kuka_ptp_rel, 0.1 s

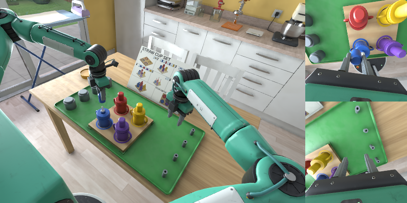R joints 106 37 -99 98 -77 89 -106, 598 -167 201, 0 0 -100, -25 -97 0, 48. L joints 118 45 -110 118 107 -81 53, 491 183 195, 0 0 -100, -27 -96 0, 30. Torso joints 512. Base. Camera 131 -329 721, 63 39 -67, 60 -80 10

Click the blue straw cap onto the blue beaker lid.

R: PTP_REL {A1 -0.07, A2 0.00, A3 -0.04, A4 0.02, A5 -0.07, A6 -0.07, A7 0.01}
L: PTP_REL {A1 0.10, A2 -0.70, A3 -0.10, A4 0.87, A5 0.01, A6 0.64, A7 1.40}
L: GRIP(15.7)
SET_torso({t1 0.9})
